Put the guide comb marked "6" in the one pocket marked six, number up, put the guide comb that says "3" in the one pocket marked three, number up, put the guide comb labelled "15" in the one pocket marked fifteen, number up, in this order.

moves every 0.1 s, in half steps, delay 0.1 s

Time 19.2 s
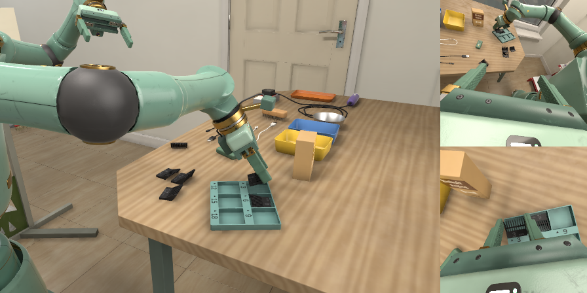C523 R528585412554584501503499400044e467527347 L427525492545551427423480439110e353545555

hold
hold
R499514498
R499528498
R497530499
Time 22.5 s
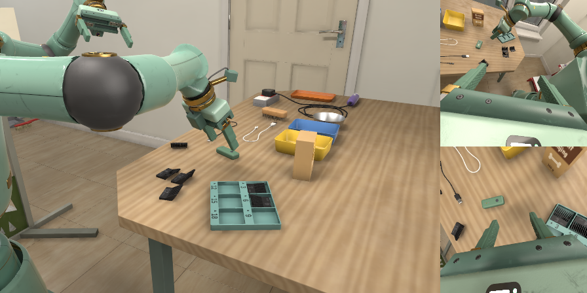C523 R505578440536587533569499428066e468524351 L427525492545551427423480439110e353545555

R452500552498464501500
R454500551499462503500
R454498551499462503500
R454500551498462501500
R453502549498464501500
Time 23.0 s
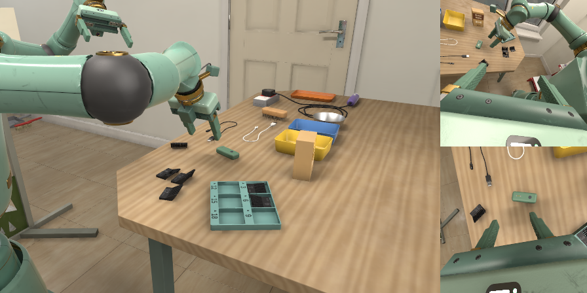C523 R493578453521588542590499456066e469525359 L427525492545551427423480439110e353545555

R453506549498464501500
R453508549498462501500
R455514548498462501500
R456518547498464501500
R460524542499472498500
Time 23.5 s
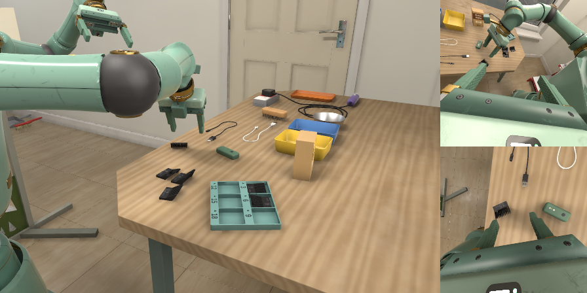C523 R480580466505590544599500489066e470526370 L427525492545551427423480439110e353545555

R468526535499482498500
R480518520500492500500
hold
hold
hold
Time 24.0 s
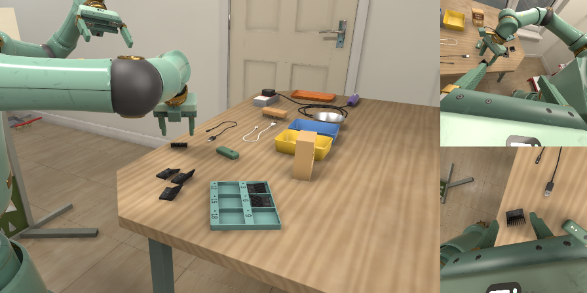C523 R474585474499590543600499504066e469529378 L427525492545551427423480439110e353545555

R501516497
R501532497
R501534497
R501524497
R499512498
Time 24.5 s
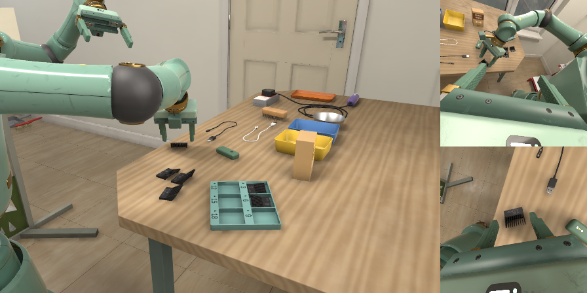C523 R474591473499590544600500504066e469532378 L428525492545551427423480439110e353545555

hold
hold
R500498500500500500460
R500498500500500500460
R500498500500500500460
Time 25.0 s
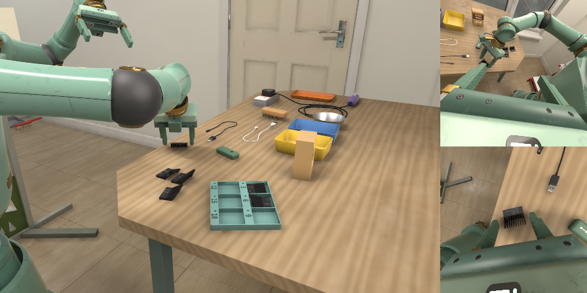C523 R474592473499590544600499504051e469533378 L427525492545551427423480439110e353545555

R497498499500500500490
R497498499500500500490
R499498498500500500490
hold
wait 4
R500478500e503480501
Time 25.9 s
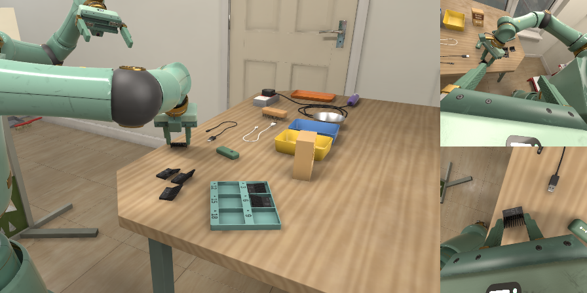C523 R474592473499590543600500504044e469533378 L427525492545551427423480439110e353545555

R501458497500504500500
R506446484500516500500
R513446468500528500500
R522456453500534500500
R524472444500536500500
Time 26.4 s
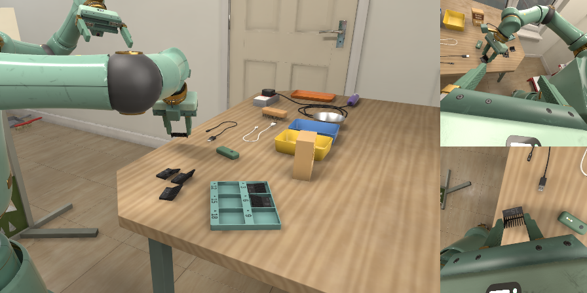C523 R476582470504590544600499493044e470526374 L427525492545551427423480439110e353545555

R526484441498536501500
R527490438498538501500
R528494437498538501500
R527498438499538498500
R527500438499536498500
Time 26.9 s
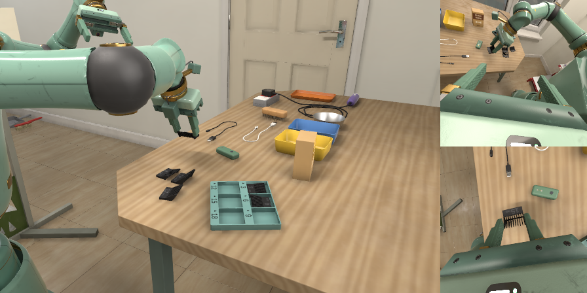C523 R483578454518590540591500459044e470523360 L427525492545551427423480439110e353545555

R526500436500536500500
R527500435498538501500
R527500435498538501500
R527498438500538500500
R526498436500538500500
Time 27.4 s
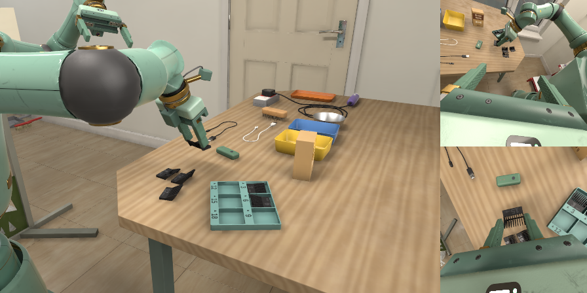C523 R490578438530590531572500431044e467522348 L427525492545551427423480439110e353545555

R526500436497538499500
R526500436497536499500
R526502436500536500500
R526504436500538500500
R526508436500538500500
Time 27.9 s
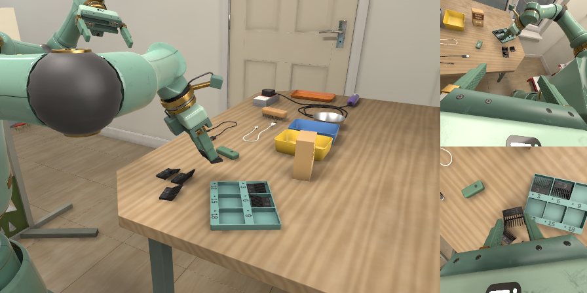C523 R497578421539590520545500411044e464522339 L427525492545551427423480439110e353545555

R526510436497538499500e489496476
R526514436497538499500e490498480
R522518438500536500500e490504480
R519524445500528500500
R518528453500518500500
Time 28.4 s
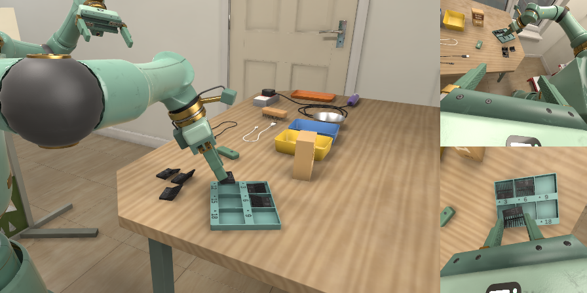C523 R504581404544590505512500401044e461523332 L427525492545551427423480439110e353545555

R510518475
R502506492500504500500
hold
hold
R499514498
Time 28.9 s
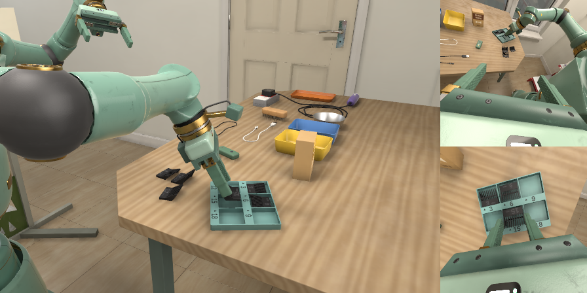C523 R507585398544590501502500400044e460525330 L427525492545551427423480439110e353545555

R499528498
R500530500
R498522501500500500510
R497510499500498500507
hold
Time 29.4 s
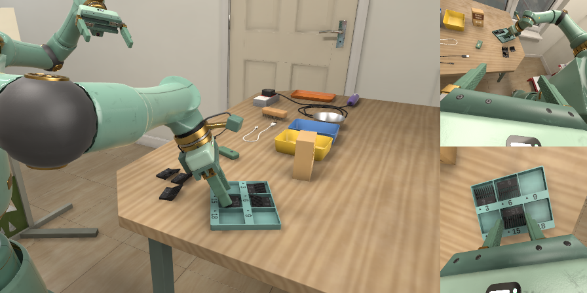C523 R507591398544590501503500400054e460527330 L428525492545551427423480439110e353545555

hold
R500500500
hold
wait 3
R497478499
R496454500
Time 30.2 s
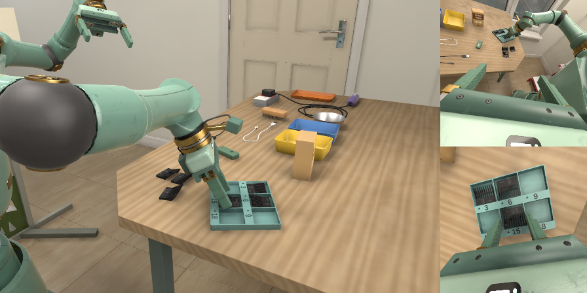C523 R507591398544590501504500400051e460527330 L427525492545551427423480439110e353545555

R486428497
R471416492500500500539
R449414487
R433420484
R434436483
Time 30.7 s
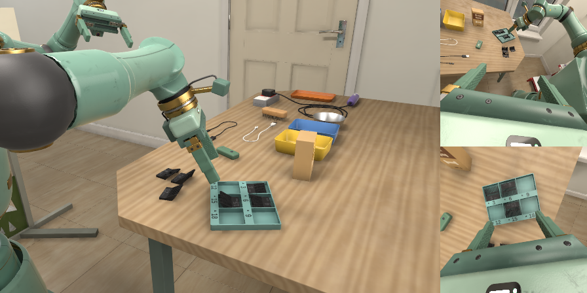C523 R499572396544590501503500400090e457520326 L427525492545551427423480439110e353545555

R445456485e483478480
R469478492e491484494
R488492496
R497500499
hold
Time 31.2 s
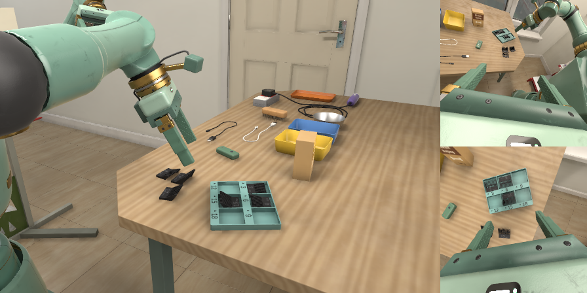C523 R490564394544590501503500400090e454516321 L427525492545551427423480439110e353545555

hold
hold
hold
hold
hold
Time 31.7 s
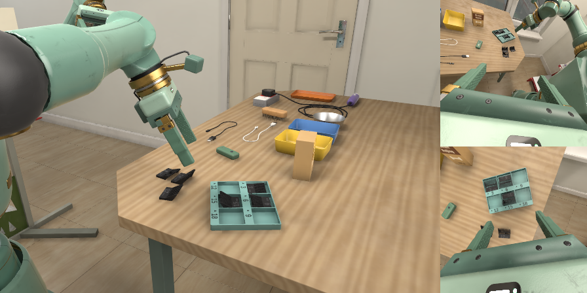C523 R490564394544590501503500400090e454516321 L427525492545551427423480439110e353545555

hold
hold
hold
hold
hold
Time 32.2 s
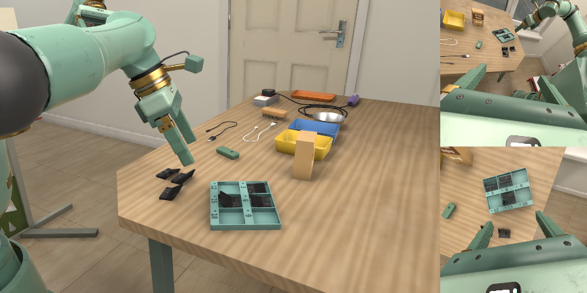C523 R490564394544590501503500400090e454516321 L427525492545551427423480439110e353545555

done
